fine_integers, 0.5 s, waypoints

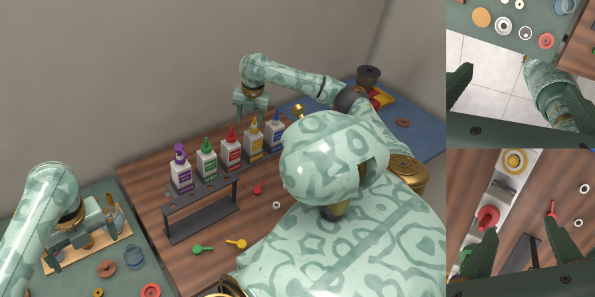R 566 -272 242, 1 0 -100, -81 -58 -1, 57. L 388 339 328, 0 0 -100, -1 -100 0, 110. Base. Camera -65 345 993, 55 -44 -71, -61 -79 2
56630,-27187,24165,-27851,14348,-102,5663,38821,33931,32827,31368,-120,-60,11000,0,0,0

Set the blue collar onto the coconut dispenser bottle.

45162,-36456,19756,-30879,5447,-8,5663,38822,33908,32854,31385,-118,-49,11000,-1,0,1
